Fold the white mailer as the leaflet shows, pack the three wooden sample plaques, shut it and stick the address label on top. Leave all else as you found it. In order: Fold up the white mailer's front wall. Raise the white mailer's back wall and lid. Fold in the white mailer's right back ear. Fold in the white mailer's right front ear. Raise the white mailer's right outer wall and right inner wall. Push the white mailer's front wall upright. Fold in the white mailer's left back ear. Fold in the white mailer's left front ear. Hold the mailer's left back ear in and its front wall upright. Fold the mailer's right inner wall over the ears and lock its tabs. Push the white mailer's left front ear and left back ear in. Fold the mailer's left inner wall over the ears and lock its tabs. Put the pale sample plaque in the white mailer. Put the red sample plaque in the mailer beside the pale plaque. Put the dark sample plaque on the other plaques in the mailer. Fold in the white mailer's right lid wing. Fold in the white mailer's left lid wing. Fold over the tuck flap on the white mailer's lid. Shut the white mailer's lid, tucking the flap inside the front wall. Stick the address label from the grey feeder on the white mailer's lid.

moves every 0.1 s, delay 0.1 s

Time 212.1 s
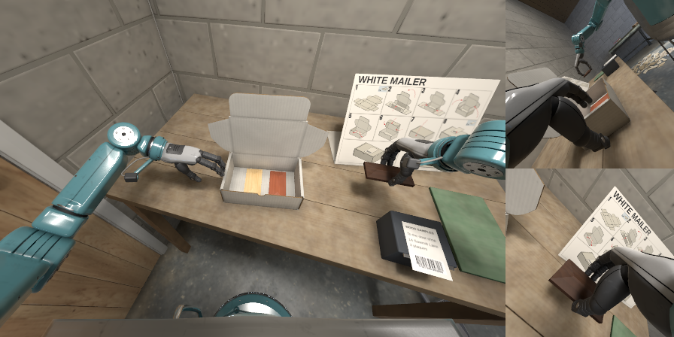C551 R591595326501600503519497598051t515510624i522575625m504575625e636538247 L468606329547588499412547502072t515497625i521410626m504410626e401587267 E500552

R444501507
R443501507500498500500
R443500507500498501500
R444500506500498500500
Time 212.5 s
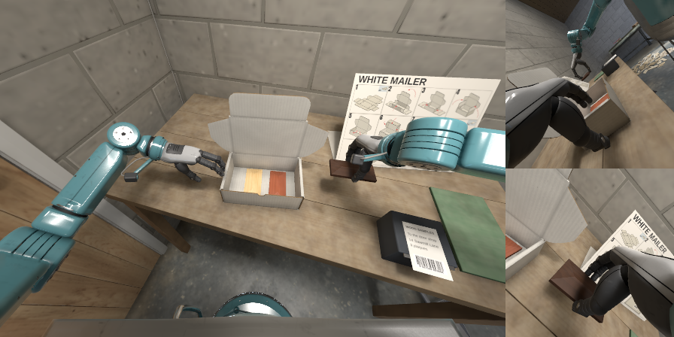C551 R564595329501600503516497599051t514510624i522576626m504576625e624540273 L468606328547588499412547502072t515497625i521410626m504410626e401587267 E500552

R444501506500498500500e461502546
R444501507500498500500e456501543
R444500507500498500500e455502538
R444501506500498500500t502520498e452504534
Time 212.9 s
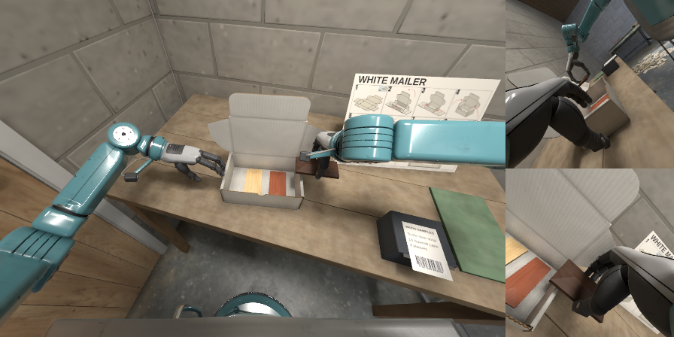C551 R543595331501600503513497599051t514510624i522576626m504576625e611540288 L468606328547588499412547502072t515497625i521410626m504410626e401587267 E500552

R445503506500498501500e451504528
R452512505500498501500
R462522504
R474535503
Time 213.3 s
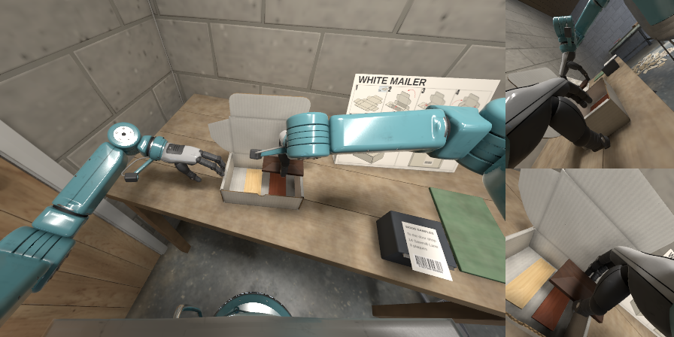C551 R521597334500600503511497599051t514510624i522576626m504576625e591543300 L468606329547588499412547502072t515497625i521410626m504410626e402587267 E500552

R483542502
R490539501501499500500e487520501
R495531500e492514500
R499524500
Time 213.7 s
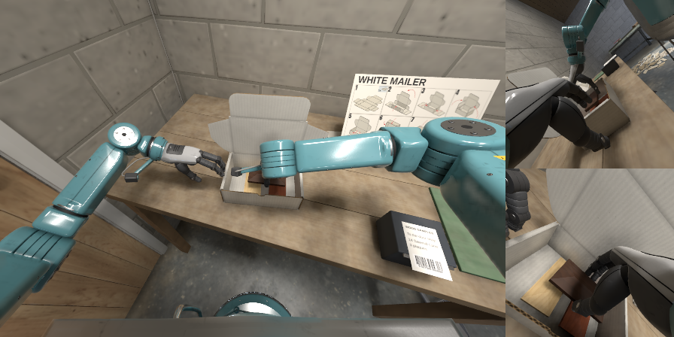C551 R512614334501600503510497599051t514510624i522576626m504576625e581553301 L468606328547588499412547502072t515497625i521410626m504410626e401587267 E500552

R500519500
R500511500
R500504500
hold
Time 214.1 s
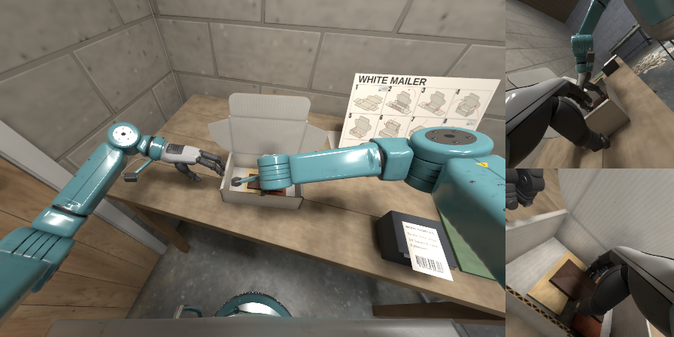C551 R511620335500600504510496599051t514510624i522576626m504576625e580556301 L468606328547588499412547502072t515497625i521410626m504410626e401587267 E500552

hold
R500500500
hold
hold
hold
R500500500
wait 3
Rt502515499i499491499m500495499
R500501500t500504500i500497500m500498500
R500502500t500499500i500501500m500501500
Rt500499500i500501500m500501500
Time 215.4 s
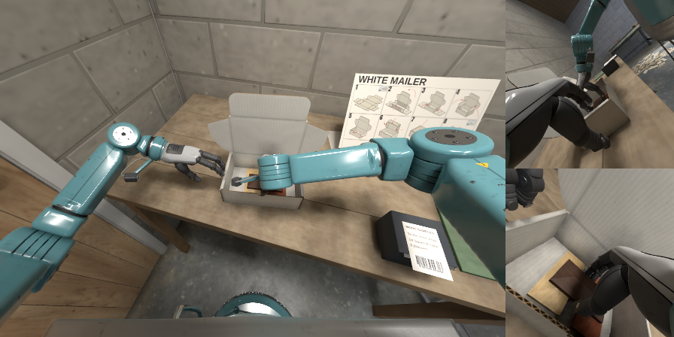C551 R511620335500600504510496599053t514508624i521576626m504576626e580556301 L468606328547588499412547502072t515497625i521410626m504410626e401587267 E500552

hold
Rt500499500i500501500m500501500
Rt500498500i500503500m500503500
Rt500497500
Rt500497500i500505500m500505500
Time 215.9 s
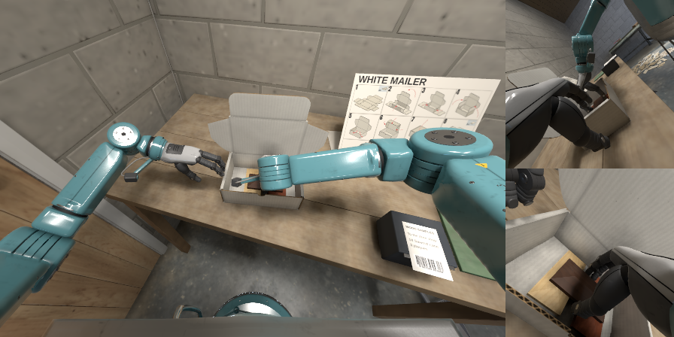C551 R512621334500600503510496599058t514506624i521580626m504579626e580556301 L468606328547588499412547502072t515497625i521410626m504410626e401587267 E500552

R500499500t501500500i500506500m500506500
R500494500
R501475500t501503500
R503456500t500502500i500502500m500502500
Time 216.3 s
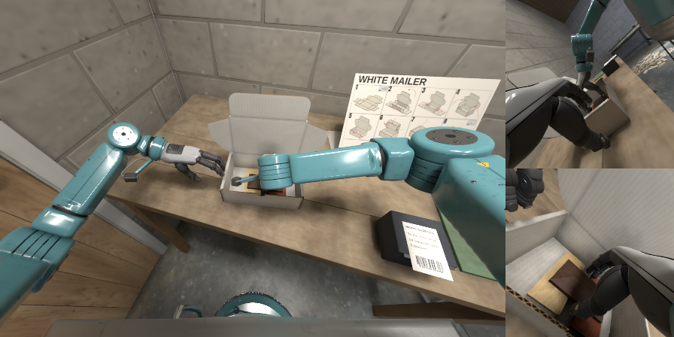C551 R512619334500600503510497599064t515506624i521585626m504585626e580556301 L468606328547588499412547502072t515497625i521410626m504410626e401587267 E500552

R506448500e509470503
R507452499500498499500e511470502
R508463499501493498500
R509475499501489498500
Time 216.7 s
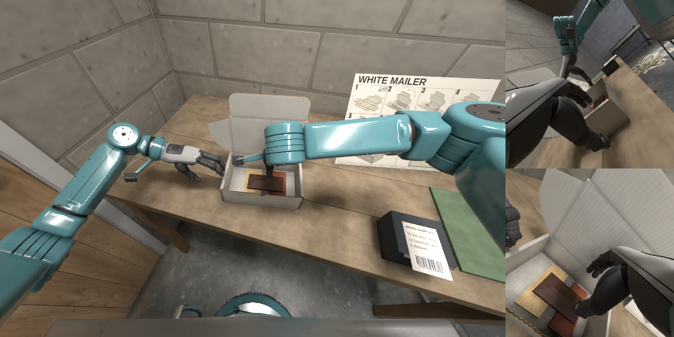C551 R514598334501600504507496600064t515507624i521587626m504586626e584545302 L468606328547588499412547502072t515497625i521410626m504410626e401587267 E500552

R509484500502485498500
R509489500503483497500
R509492500503482497500
R509493500503482498500t500499500m500501500
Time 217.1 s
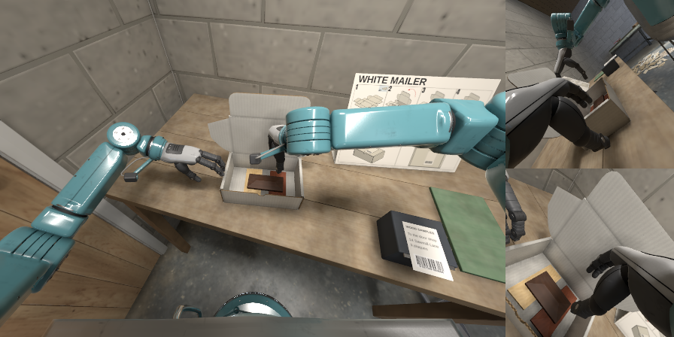C551 R518592334503600508485492599064t515507624i521587626m504586626e592540299 L468606328547588499412547502072t515497625i521410626m504410626e401587267 E500552

R509493499503482498500e522491488
R510492499503482497500
R510492499503482497500
R510493500503482498500
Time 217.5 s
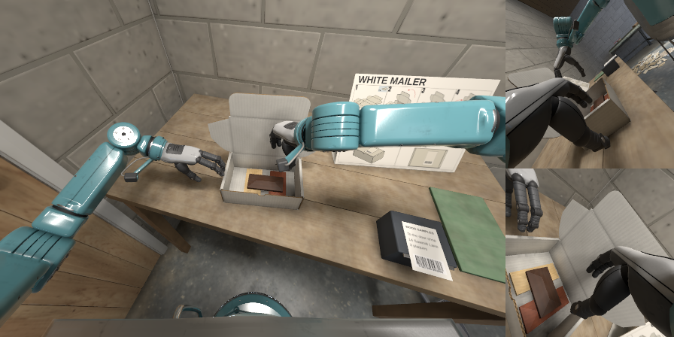C551 R522589334504599514459489591065t515507624i521587626m504587626e601537295 L468606329547588499412547502072t515497625i521410626m504410626e401587267 E500552

R509493500503482498500
R509492500503482497500
R510492500503482497500
R510493500503482497500
